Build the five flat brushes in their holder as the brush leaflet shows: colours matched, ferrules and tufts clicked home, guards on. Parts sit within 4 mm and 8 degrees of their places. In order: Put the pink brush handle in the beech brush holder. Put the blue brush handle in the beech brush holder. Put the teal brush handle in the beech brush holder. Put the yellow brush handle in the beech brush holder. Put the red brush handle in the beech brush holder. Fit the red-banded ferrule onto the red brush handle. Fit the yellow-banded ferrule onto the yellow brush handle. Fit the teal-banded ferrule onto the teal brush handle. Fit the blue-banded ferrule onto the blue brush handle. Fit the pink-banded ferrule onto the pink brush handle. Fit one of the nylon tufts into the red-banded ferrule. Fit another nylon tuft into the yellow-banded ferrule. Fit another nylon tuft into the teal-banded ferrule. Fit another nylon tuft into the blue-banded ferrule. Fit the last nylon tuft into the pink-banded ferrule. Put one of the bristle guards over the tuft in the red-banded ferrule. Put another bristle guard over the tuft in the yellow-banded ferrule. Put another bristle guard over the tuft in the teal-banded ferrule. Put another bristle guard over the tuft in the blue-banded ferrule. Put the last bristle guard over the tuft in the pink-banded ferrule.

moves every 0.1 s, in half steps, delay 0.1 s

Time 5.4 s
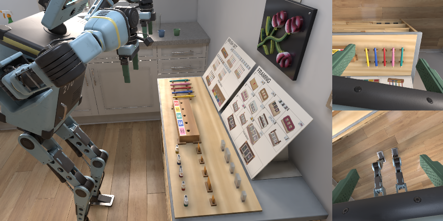C534 R465603468499600501484500401110e429561401 L474596570499600500516500599110e423548626

hold
R502508501e517536499 L501508498e496498495
R502526501e542594501 L503526499501500503500e493500488
R503540499501500503500e551626506 L503538499e491512487
R501536498e545618512 L502534501e488520492
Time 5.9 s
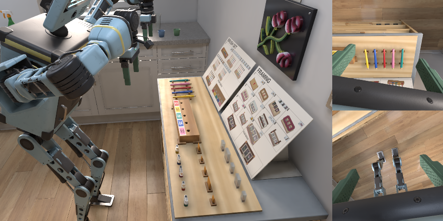C534 R465608468498600501484501401110e436578402 L475601570498600500516500599110e422548624

R498520499499500497500e532586516 L497520501499500497500e488516497
R496502502e515538510 L494504501e488502497
hold
L500500500
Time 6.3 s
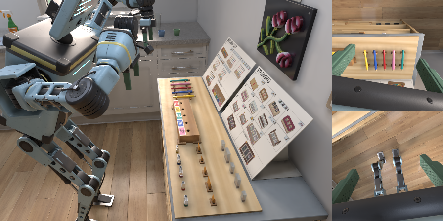C534 R465610468500600501484501401110e440589404 L474603570499600500516500599110e419550624

hold
hold
B501500501
B508497507
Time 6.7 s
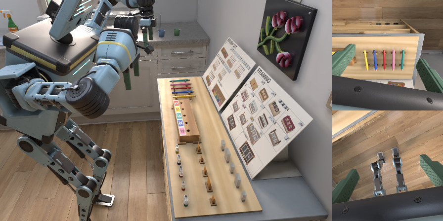C534 R465610468499600501484500401110e441589404 L474603570499600500516500599110e420550624

B520491519
B534486532
B545482541
B551480547
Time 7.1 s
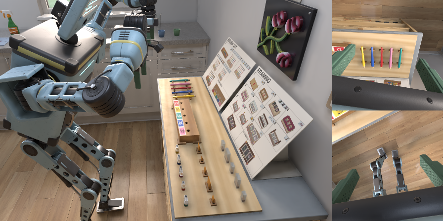C534 R480610470500600500493500400110e462589404 L480603572500600500508500600110e422550621

B551480548
B547481544
B539484536
B527489526
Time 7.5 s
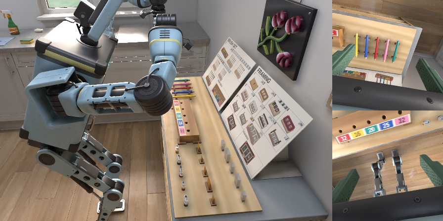C534 R505611474499600500506500400110e495589407 L491604576499600500494500600110e426550616

B513495513
hold
hold
hold
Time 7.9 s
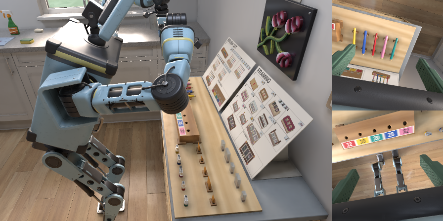C534 R507610476499600500508500400110e500589408 L492603577499600500492500600110e426550616

hold
hold
hold
hold
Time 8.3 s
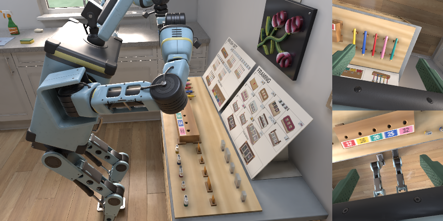C534 R508610476499600500508500400110e500589408 L492604577499600500492500600110e426550616

hold
hold
hold
R501500498
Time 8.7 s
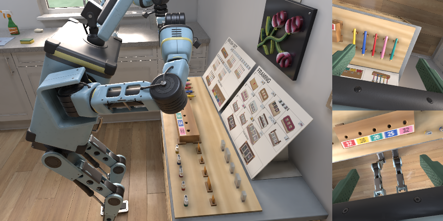C534 R508610476499600500508500400110e500589408 L492603577499600500492500600110e426550616

R504504493500504500500
R512508482498512499500
R520512470499520497500e491498470
R526518460498524496500e485494457
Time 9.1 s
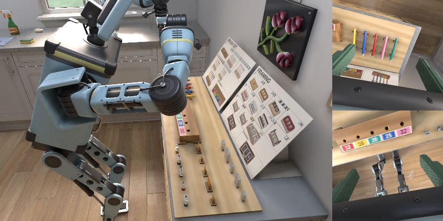C534 R510612472500600500500500400110e499590404 L492604577499600500492500600110e426550616

R530522446498530496500e480496449
R533526433498536496500e474496440
R535530423498542496500e468494432
R535534413498546496500e461498427
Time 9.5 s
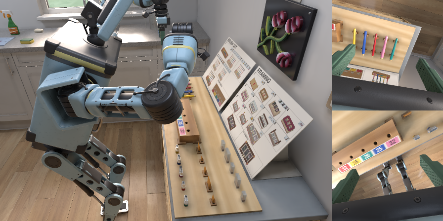C534 R517618458503600497473498404110e493588391 L492603577499600500492500600110e426550616

R530538402499550497500e456506424
R524542396499552497500e448508421
R518546390499552497500e442506424 Le500500500
R511546388501552498500e433508426
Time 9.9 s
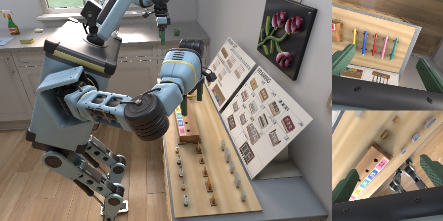C534 R523627435503600495438498422110e482590374 L492604577499600500492500600110e426550616

R501548388501552498500e430512431
R493550393501552498500e429514437
R484552399503550499500e429518444
R479552408504546500500e429520452
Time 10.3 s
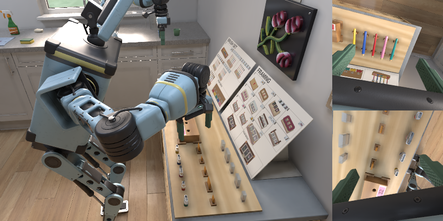C534 R521639411502600495412500452110e466593360 L492603577499600500492500600110e426550616

R474552419505542503500e433522459
R472546429503538502500e438522467
R472540439503532502500e444520473
R474536452504526500500e452518479
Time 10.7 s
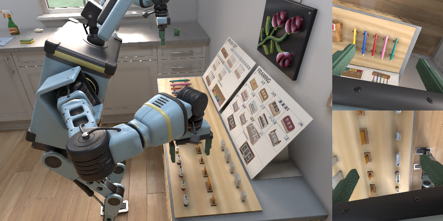C534 R515649395499600498402499480110e452598352 L492603577499600500492500600110e426550616

R478530464503522502500e461514482
R482522476502516501500e474510488
R490514486502510501500e483508494
R496504495e492504497
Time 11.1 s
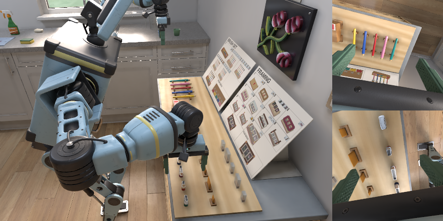C534 R511654389499600501400499492110e445600349 L492604577499600500492500600110e426550616

Re499500497
R500500500
hold
hold
hold
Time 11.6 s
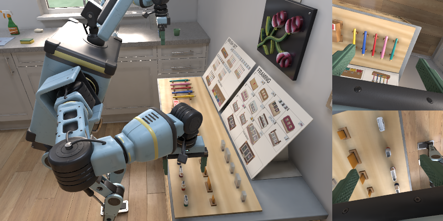C534 R511654389498600501400499493110e445601349 L492603577499600500492500600110e426550616

L501500503
L503500507500498496500
L506500509500498493500e488500504
L507502512498498492500e484498502
L509502515499496490500e481500504
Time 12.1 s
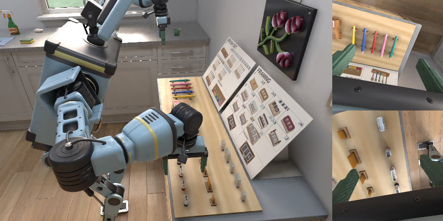C534 R511654389498600501400499493110e445600349 L493604579504600499491501600110e424550617

L510502521499494487500e477502506
L511500524499494483500e472502506
L513500525499496483500e470504507
L513500528500496481500e468506508
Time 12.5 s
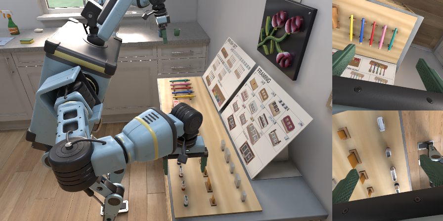C534 R511654389498600501400498493110e445601349 L496604584515599499487503599110e418551618

L515498531500494478500e465508510
L516498534498494477500e462510511
L516500534497496475500e459512512
L516498534498496473500e457514511
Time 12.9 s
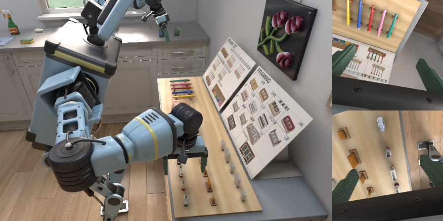C534 R511654389498600501400499493110e445601349 L499604591532595499484507598110e410553621

L516496534497496472500e457518511
L516498534497498472500e456522512
L516496534496500469500e457528515
L515496531496502469500e457532515
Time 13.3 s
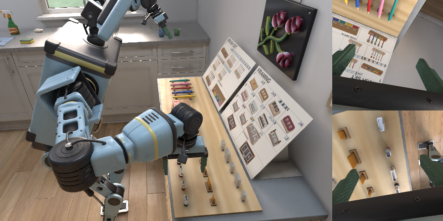C534 R511654389499600501400499493110e445601349 L503603598553585497485513598110e401558623

R500500500 L518496528497504467500e459536516
L521494523499508464500e462542518
L521492519501512462500e466546519
L523494512503516462500e473552520
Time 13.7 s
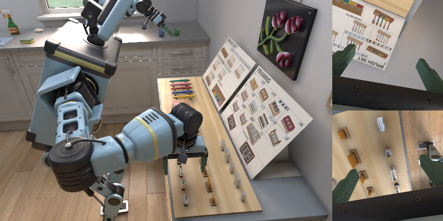C534 R511654389499600501400499493110e445601349 L507602604573568491495518598110e393567627

L527492506507520459500e483558522
L531492496513524458500e492562523
L533490486517526456500e499564523
L532488473519528453500e508566522
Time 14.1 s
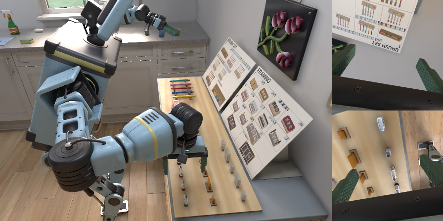C534 R511654389498600501400498493110e445601349 L514600603589542481518507598110e391581632

L530484460523530450500e519562519
L528480446525532450500e526562519
L522478433528532449500e535556516
L515476422526532448500e539550513
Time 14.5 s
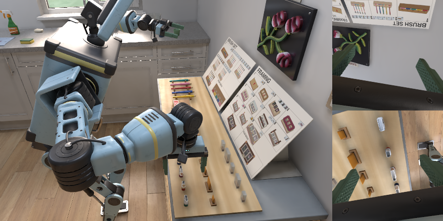C534 R511654389499600501400499493110e445601349 L520596591592512464538478590110e397595637

L505474411528532446500e545544512
L496472402528532446500e549534508
L485474398526532445500e554526504
L476476397524532444500e556524503
